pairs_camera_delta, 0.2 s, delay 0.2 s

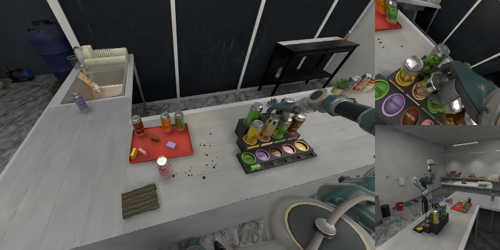R 441 -20 738, -3 69 72, -43 -66 62, 48, tips 15 14 125, 24 78 126, 7 75 125, -10 43 56, -22 42 51. Base. Head -28 46. Camera 719, 0 -69 -72

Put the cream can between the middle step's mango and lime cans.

position x=+0 y=+13 z=+13 rotation rx=+0.0 ry=+0.1 rz=+0.0 grip=-15 thumb thumb_x=+2 thumb_y=+23 thumb_z=-4 index index_x=-2 index_y=-13 index_z=-2 middle middle_x=-1 middle_y=-8 middle_z=-2 ring ring_x=+0 ring_y=+0 ring_z=+0 little little_x=+0 little_y=+0 little_z=+0 | base forward=+0 left=+0 turn_left=+0.0 | head pan=-0.1 tilt=+0.0
